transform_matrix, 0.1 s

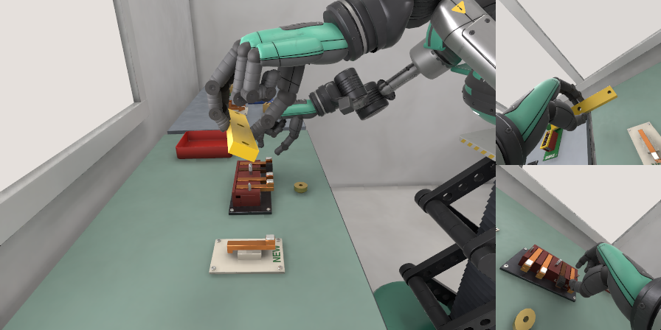R 557 -85 100, 43 -3 -90, 90 -8 43, 15, tips 15 25 124, 15 68 125, 6 44 74, -10 40 66, -21 39 60. L 614 251 267, 43 1 -90, -90 -4 -43, 21, tips 15 -29 124, 24 -65 125, 6 -65 125, -10 -43 56, -22 -42 51. Base. Camera 605 601 378, 1 -90 -43, -100 1 -5
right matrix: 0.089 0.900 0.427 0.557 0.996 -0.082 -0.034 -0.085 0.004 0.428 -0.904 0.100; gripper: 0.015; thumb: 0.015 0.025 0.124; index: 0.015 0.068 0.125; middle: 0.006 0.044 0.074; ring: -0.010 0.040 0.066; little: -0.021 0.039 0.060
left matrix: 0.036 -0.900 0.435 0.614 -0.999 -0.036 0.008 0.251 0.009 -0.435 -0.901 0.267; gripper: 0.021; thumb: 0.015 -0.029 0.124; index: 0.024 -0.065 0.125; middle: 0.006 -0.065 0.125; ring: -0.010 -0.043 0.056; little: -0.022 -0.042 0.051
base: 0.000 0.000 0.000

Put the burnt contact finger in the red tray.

right matrix: 0.080 0.901 0.427 0.557 0.997 -0.074 -0.031 -0.083 0.004 0.428 -0.904 0.092
left matrix: 0.036 -0.900 0.434 0.614 -0.999 -0.036 0.008 0.251 0.009 -0.434 -0.901 0.267; gripper: 0.006; thumb: 0.016 -0.043 0.120; index: 0.023 -0.058 0.123; middle: 0.006 -0.059 0.123; little: -0.021 -0.041 0.052
